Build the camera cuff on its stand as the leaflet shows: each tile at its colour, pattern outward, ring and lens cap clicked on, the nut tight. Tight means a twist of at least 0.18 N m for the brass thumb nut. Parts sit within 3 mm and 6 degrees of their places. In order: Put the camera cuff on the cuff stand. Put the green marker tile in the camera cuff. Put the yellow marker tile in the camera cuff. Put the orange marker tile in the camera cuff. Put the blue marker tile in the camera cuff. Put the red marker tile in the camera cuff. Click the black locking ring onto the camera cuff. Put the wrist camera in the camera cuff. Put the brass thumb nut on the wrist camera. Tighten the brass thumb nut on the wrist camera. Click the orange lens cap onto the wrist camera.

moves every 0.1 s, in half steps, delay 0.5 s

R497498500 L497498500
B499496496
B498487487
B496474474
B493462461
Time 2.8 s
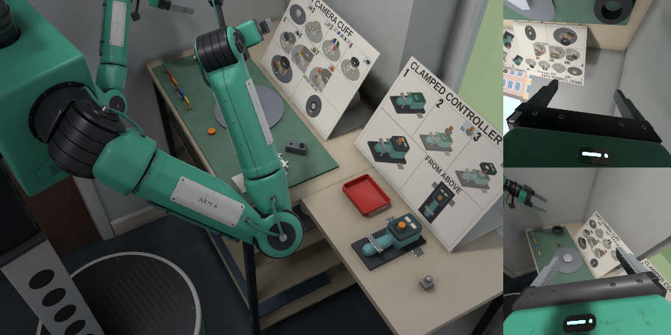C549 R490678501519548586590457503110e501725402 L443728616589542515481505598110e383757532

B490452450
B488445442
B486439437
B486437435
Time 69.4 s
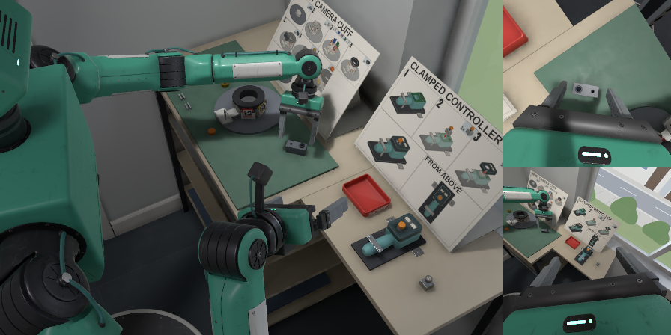C549 R518678383554548569583458464110e486725288 L519777512486590459405499531078e433723527

hold
hold
hold
hold
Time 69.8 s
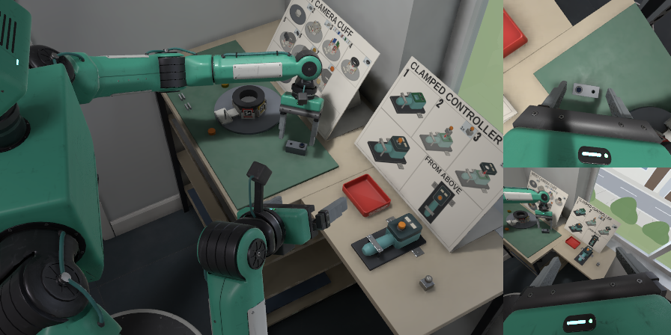C549 R518678383555548569583457464110e486725288 L519777512486590458405500531078e434723526

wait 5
L499510501
L499524501499500501500
L497528500
L499526499
L499522499
L499518499
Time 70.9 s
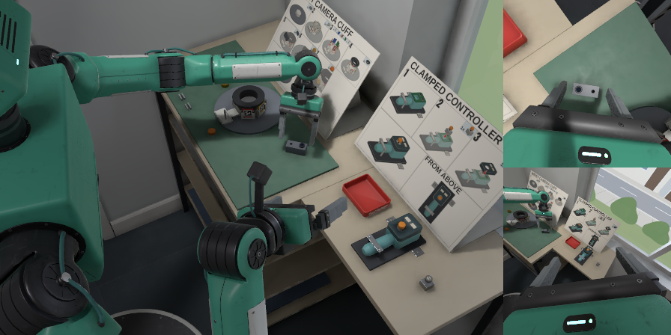C549 R518678383554548569583457464110e486725288 L519777512487590459405500531078e433723526

L499510499
hold
hold
L497498500500498500467
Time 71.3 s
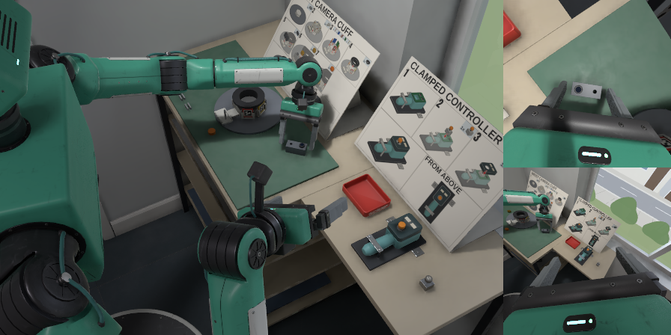C549 R518678383554548569583458464110e486725288 L519783512486590458405499531078e434725525

hold
hold
hold
hold
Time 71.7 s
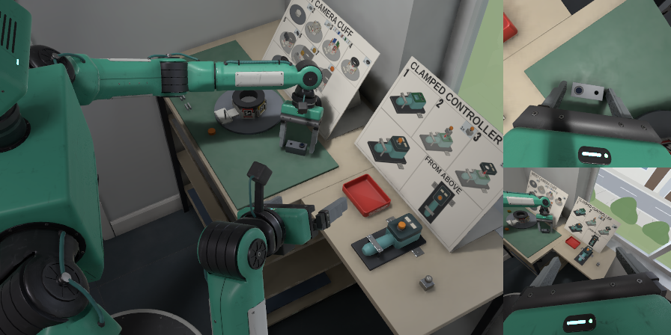C549 R518678383554548569583457464110e486725288 L519786512486590458405499531078e435725524

hold
L497474500501490499500
L493448502501476499500
L480428509499456499500
L467422518499436499500
L453436530499426499500
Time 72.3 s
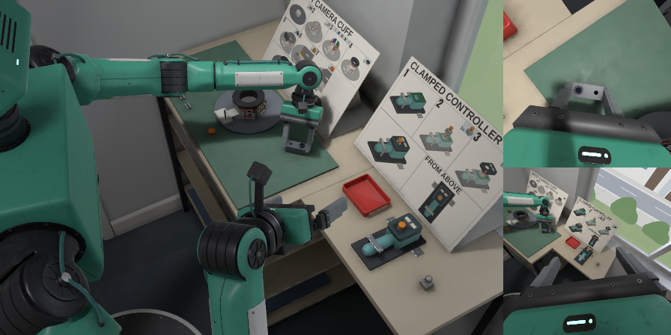C549 R518678383554548569583457464110e486725288 L519786512486590458405499530057e435725524

L443454534497424500500
L440470537497424500500
L442480538497424500500
L442486538499424499500
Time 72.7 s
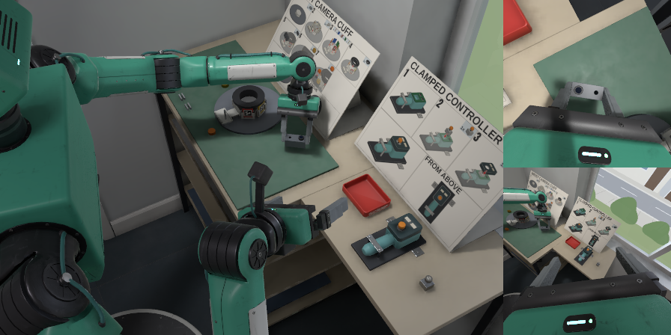C549 R518678383554548569583458464110e486725288 L518777513495590457401500512057e428725529

L440490540500424500500
L440492540500426500500
L439496541499424501500
L436498541499424501500
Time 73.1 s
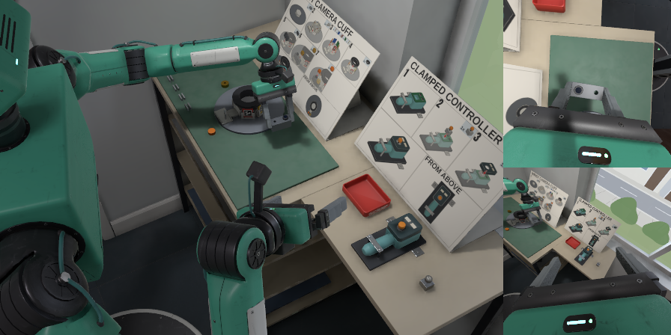C549 R518677383554548569583457464110e486725288 L507766520519590461409500458057e404725538

L432500546500422500500
L428502547500424500500
L425506547500424500500
L426514546500432500500
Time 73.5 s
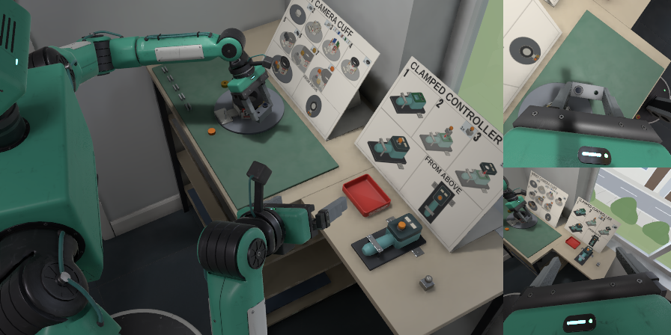C549 R518677383554548569583457464110e486725288 L495764530537590477446501416057e381720544

L433522541500440500500
L451524528499456501500
L473524513499474501500
L489516506500488500500
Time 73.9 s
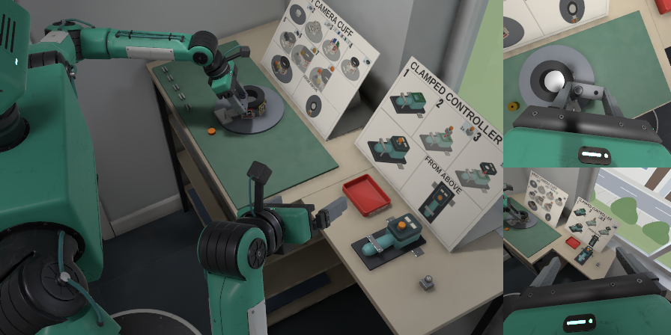C549 R518677383554548569583457464110e486725288 L480764540544590500500500400057e363710546

hold
hold
hold
hold
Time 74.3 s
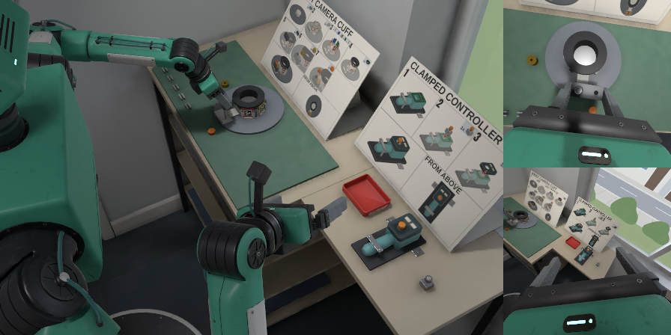C549 R518677383554548569583457464110e486725288 L467768548540590518541500409057e352710542

hold
L500496497
hold
hold
hold
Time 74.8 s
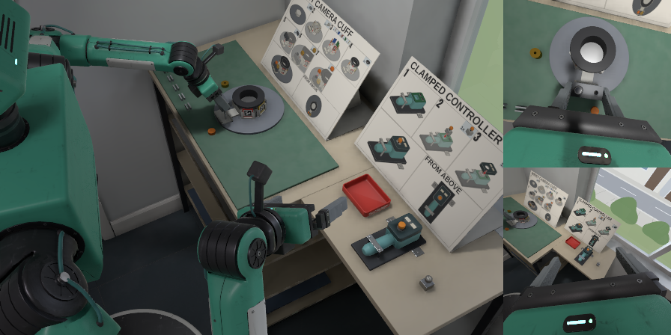C549 R518677383554548569583457464110e486725288 L466771549539590520546500411057e352712541

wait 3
L499504499
L499512499499500501500
L499514499
L499516499
L499524499
L499532499
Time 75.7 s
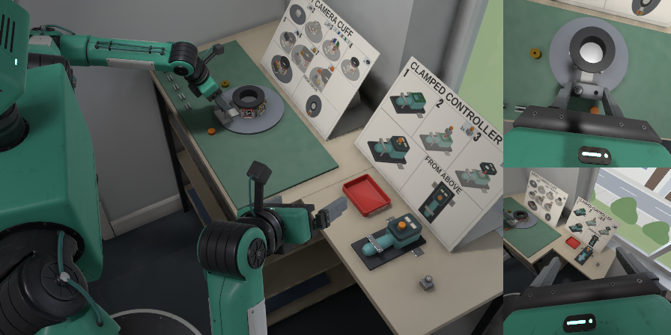C549 R518677383554548569583457464110e486725288 L466771549539590520546500411057e352712541

L497530497
L499522499
L498514496
L499510499
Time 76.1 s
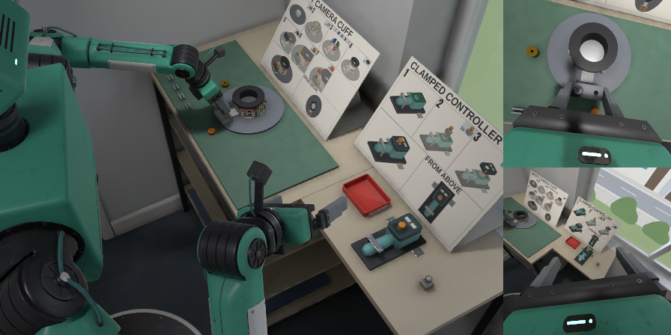C549 R518678383554548569583457464110e486725288 L466774549538590519546499411057e352714541

L499504499
hold
hold
L499500499500500500513
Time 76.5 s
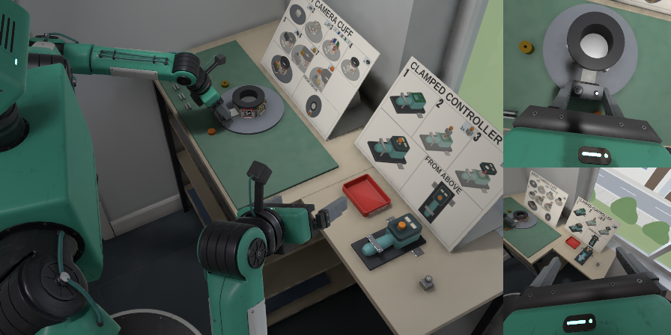C549 R518677383554548569583457464110e486725288 L466780549539590519546499411057e353717539

hold
hold
hold
hold
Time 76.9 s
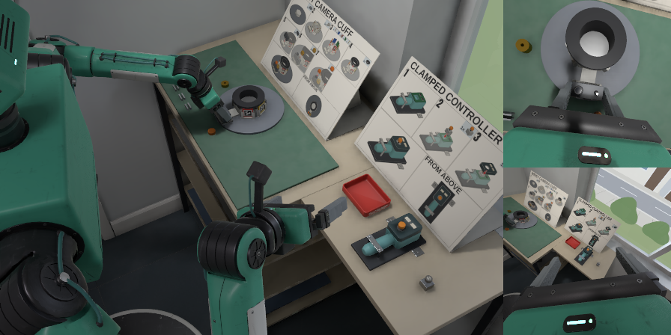C549 R518677383554548569583457464110e486725288 L466782549539590520546499411057e353718538

hold
L499478499
L497456503499496501500
L496444524489480503500
L496448548478460506470
L495464569472446509500
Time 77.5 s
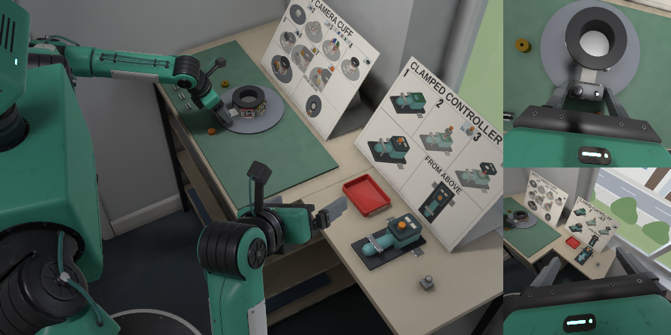C549 R518678383554548569583457464110e486725288 L466782549539590520546499411070e353718538

L495484578469438512500
L496496579471434514500
L496500579475434515500
L495508578479432516500
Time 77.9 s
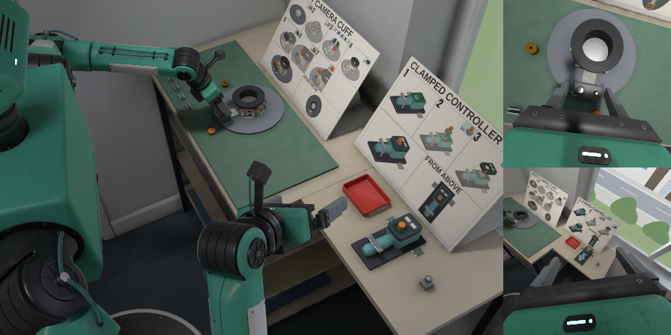C549 R518677383555548569583457464110e486725288 L466775551537591519552497414070e353715540

L495516575481434517500
L496528568485440516500
L497540552491448516500
L497540530495464511500
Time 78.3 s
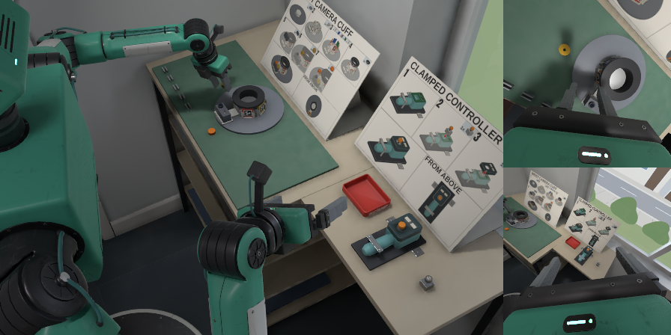C549 R518678383554548569583457464110e486725288 L465771567522597511584487447040e362717542

L497532511499478507500
L497516500
L497504497501498501500
hold
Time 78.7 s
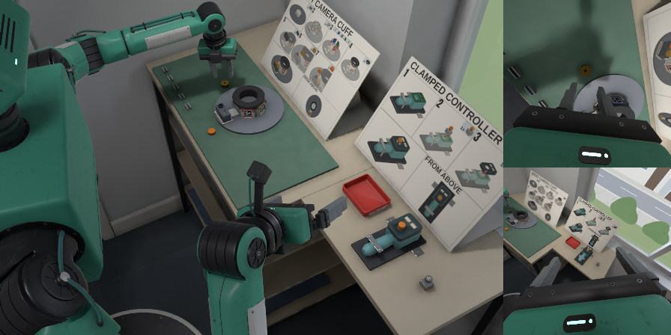C549 R518677383555548569583457464110e486725288 L465775584507600503600493494040e376721543

hold
hold
hold
hold
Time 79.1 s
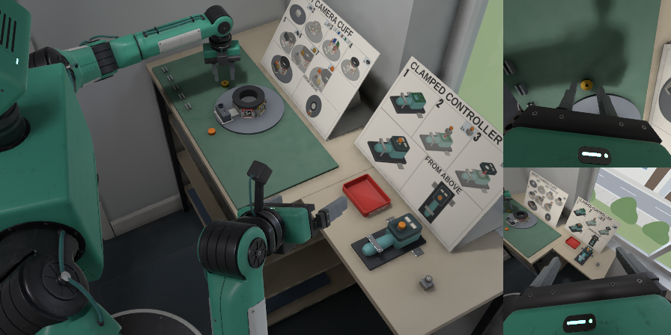C549 R518677383555548569583457464110e486725288 L464782588500600500599500513040e383724541

L497510497501500499500
L499522499503500497500
L500524497
L499518499
L499510499
hold
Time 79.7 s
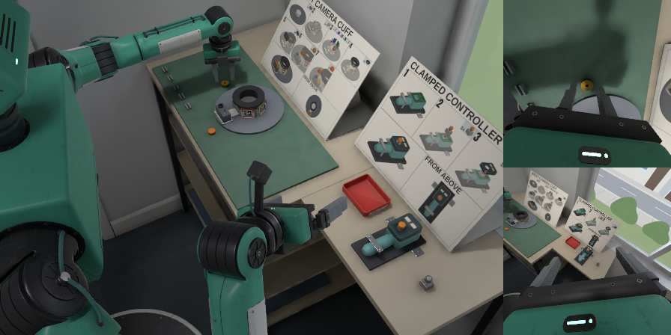C549 R518678383554548569583457464110e486725288 L464782588500600500599500513040e384724541

hold
L498496496500500500470
hold
hold
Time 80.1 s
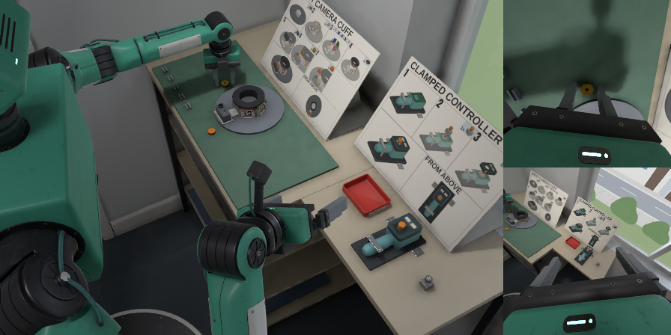C549 R518677383554548569583457464110e486725288 L464787588501600501599499513040e383726540

hold
hold
hold
L497476497500494500500
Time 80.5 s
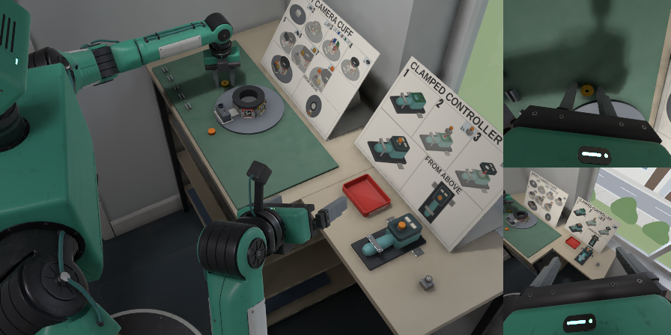C549 R518677383554548569583457464110e486725288 L464787588501600501599499513028e384726540

L498452493500486500500
L500430483500474500500
L500418465500460500500
L501428441500450500500
L502446419499444501500
L503466407499440501500e492528482
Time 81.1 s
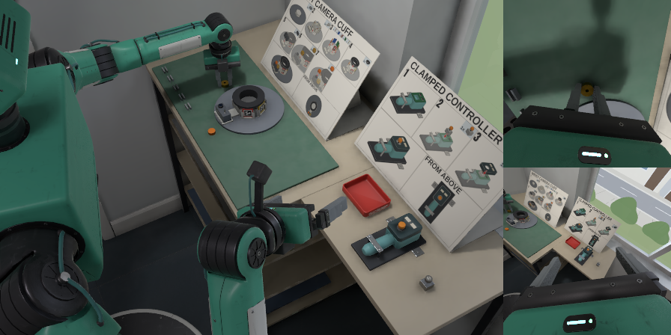C549 R518678383554548569583457464110e486725288 L464786588501600501599499514023e383726540

L504480399499436499500e487514490
L504494397499438499500e483498500
L504502399497444500500e493510490
L503514409497454500500e502534474
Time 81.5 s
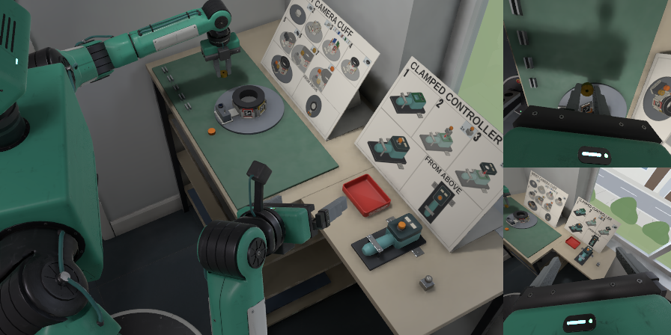C549 R518677383554548569583457464110e486725288 L465771581501600502591498540023e380724541

L504522426499464499500e505540469
L503526453499476499500
L499524477499486499500
L497516492500494500500
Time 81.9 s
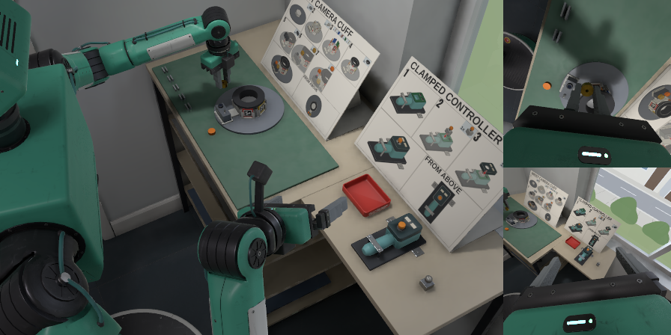C549 R518678383554548569583457464110e486725288 L466766561500600502565498576023e376727539

L498504496500498500500
hold
hold
L499498499
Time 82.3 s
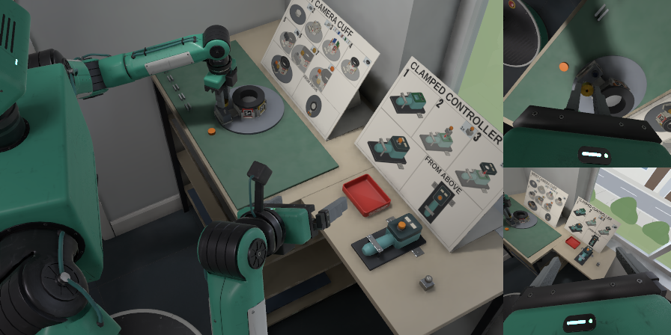C549 R518678383554548569583458464110e486725288 L467771545500600501541499591023e376734533

hold
hold
L497504500
L497508500
L499510499
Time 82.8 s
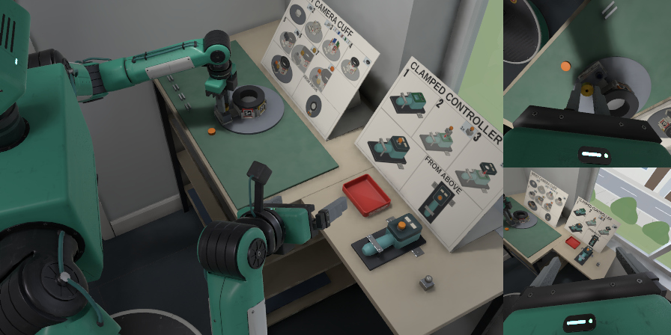C549 R518678383554548569583457464110e486725288 L467773544500600500539500592023e376735532

L499508499
L499510499
L499510499
L497506497
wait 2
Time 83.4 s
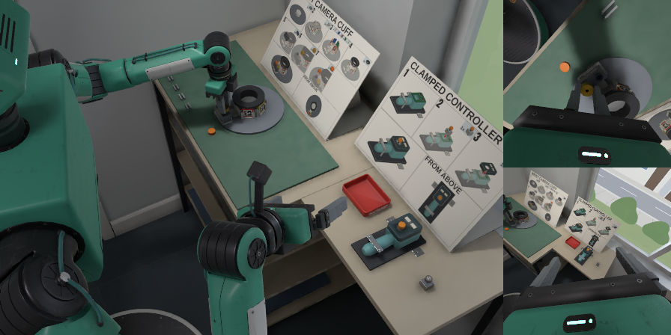C549 R518677383554548569583457464110e486725288 L467775545500600500539500592023e376735532

L497500500499546501500
L497502500499592501500
L497502497500612500500
L497502497501612501500
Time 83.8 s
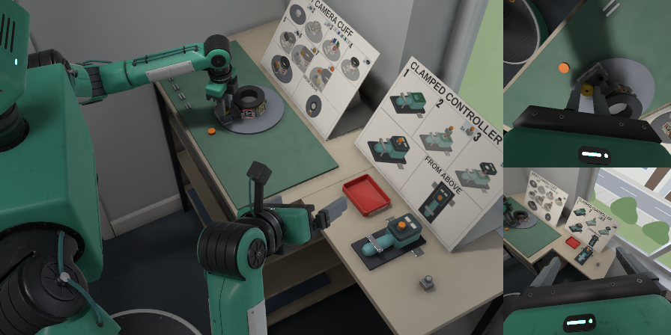C549 R518677383554548569583457464110e486725288 L467777545500600501539499592023e376736531

L497502497500612503500
L496502499499614501500
L496502499499614501500
L496502499500614503500
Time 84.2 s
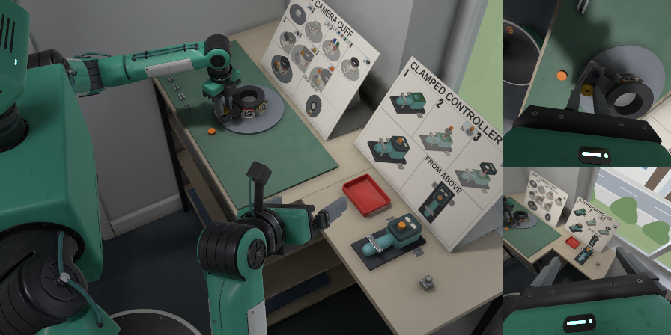C549 R518677383554548569583457464110e486725288 L467776545500600500573500568023e375732535

L497502497501612501500
L497502497499614501500
L496502499500616503500
L496502499501614501500
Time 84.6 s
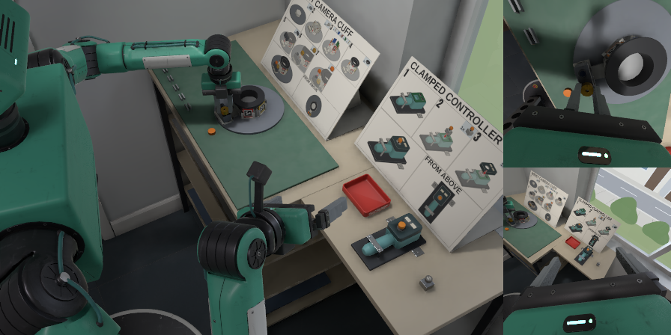C549 R518678383554548569583457464110e486725288 L467776545500600500600500492023e374723541

L496502499500614500500
L496502499501612501500
L496502499501612501500
L496502499501614501500
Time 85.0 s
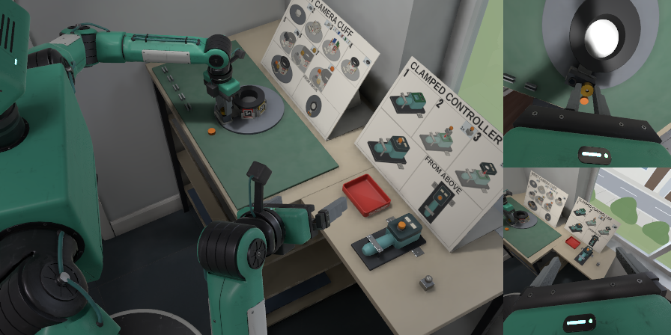C549 R518677383555548569583457464110e486725288 L467776545500600500561500421023e374715546

L496502499500614500500
L496502499500612500500
L496502499501614501500
L496502499501614501500
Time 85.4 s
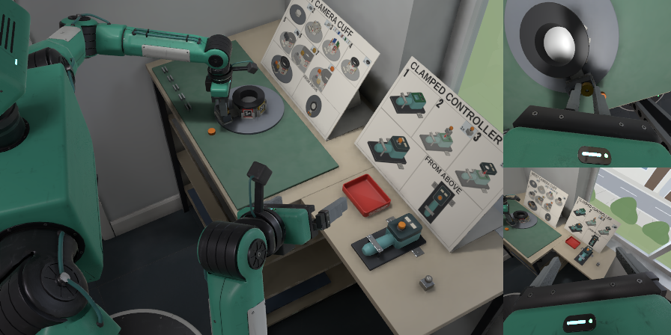C549 R518678383555548569583457464110e486725288 L467776545500600500483500401023e375709548

L496502499500612500500
L496502499500614500500
L496502499501614501500
L496502499500612500500
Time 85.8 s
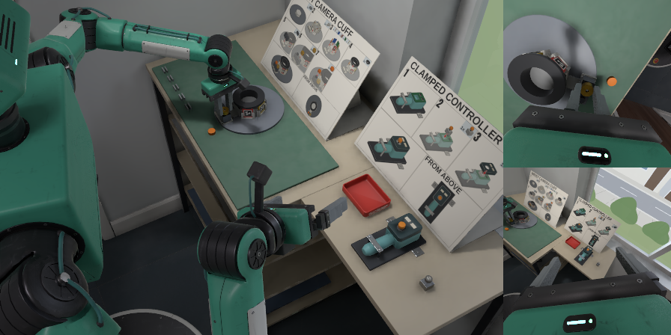C549 R518678383555548569583457464110e486725288 L467776545500600500415500447023e375705550

L496502499499614501500
L496502499501604501500
L496502499500566500500
L496502499500526500512
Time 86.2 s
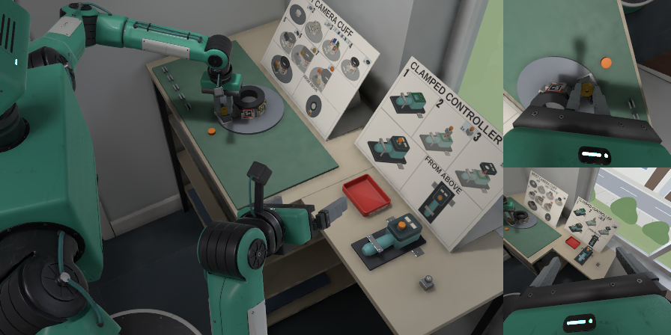C549 R518678383554548569583457464110e486725288 L467776545500600500403500526023e376702551

hold
hold
hold
L500500497500492500500
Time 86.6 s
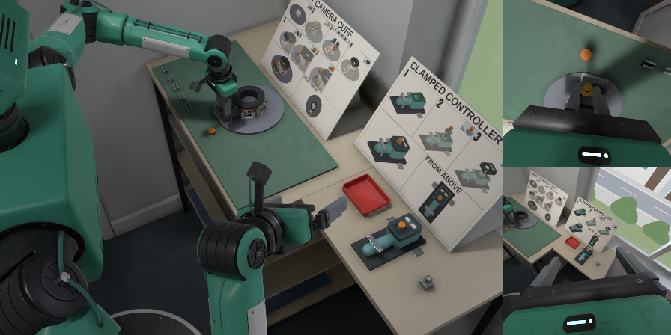C549 R518678383554548569583457464110e486725288 L467776545500600500449500586023e377700552

L500500497500454500500
L499500499500412500500
L497500497500392500500
L497500497500388500500
L497498497500388500500
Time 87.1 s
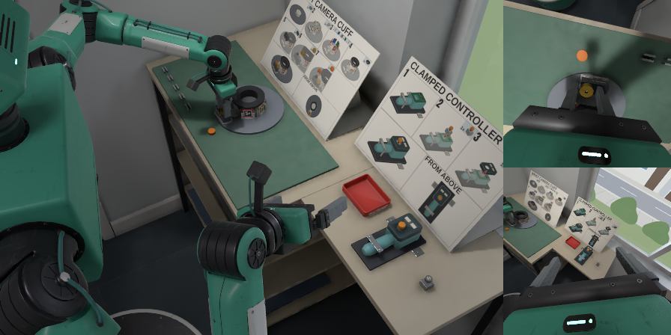C549 R518677383554548569583457464110e486725288 L467777545500600500453500588035e377699552

L500496500500386500500
L499498499500388500500
L499498499500388500500
L499496499501388499500
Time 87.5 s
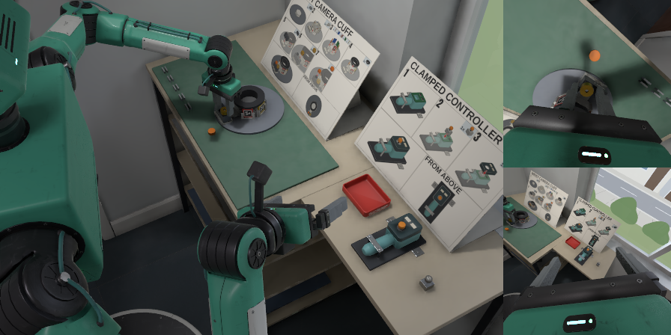C549 R518677383554548569583457464110e486725288 L467777545500600501415499552035e376701552

L499498499501388499500
L499498499500390500500
L499498499500388500500
L500498497500388500500
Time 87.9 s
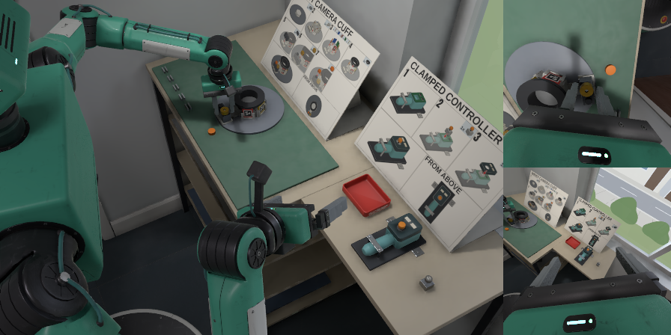C549 R518677383554548569583457464110e486725288 L467777545499600500404499472035e376704551

L500498497500388500500
L497498497501388501500
L494500497500388500500
L499498499500386500500e500536483
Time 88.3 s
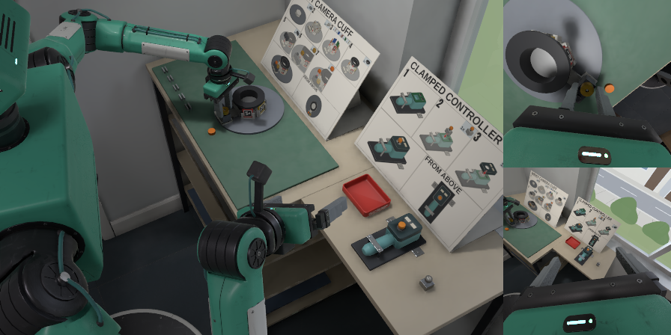C549 R518677383554548569583457464110e486725288 L467777545500600500456500410035e375706549

L499498499500388500500
L499500499500388500500
L499498499501388499500
L499498499501386499500
